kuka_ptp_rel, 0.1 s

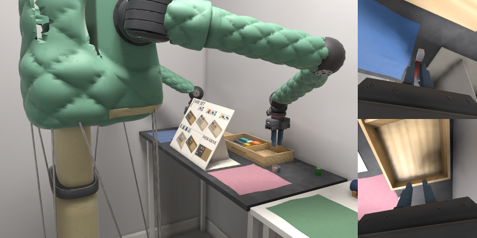R joints 79 19 -109 83 81 -66 -24, 805 24 95, 0 0 -100, 100 1 0, 26. L joints 68 71 -100 98 85 -71 34, 615 551 77, -23 -2 -97, 11 -99 0, 13. Torso joints 926. Base. Camera -245 -1088 537, 42 88 -21, 90 -44 -1

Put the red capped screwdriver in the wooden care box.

L: PTP_REL {A1 0.42, A2 -0.53, A3 0.47, A4 -1.11, A5 -0.17, A6 -0.61, A7 -3.92}
L: GRIP(0.0)
